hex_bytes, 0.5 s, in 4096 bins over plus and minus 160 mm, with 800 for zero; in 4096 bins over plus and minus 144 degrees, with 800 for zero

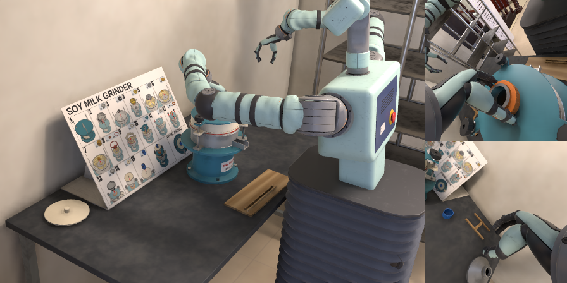R 247 639 1967, 0 100 0, -93 0 38, 39, tips 12 13 104, 20 65 105, 5 65 106. L 47 720 1641, -1 100 -2, -87 -1 -49, 74, tips 14 6 105, 20 -81 106, 5 -81 105. Base. Camera 978, 2 46 89, 100 -5 0

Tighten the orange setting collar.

8048017FF80080080082A8008008008008008008008008007FA80780480380347E0077F78387EF8017C17F58007BB800800800800
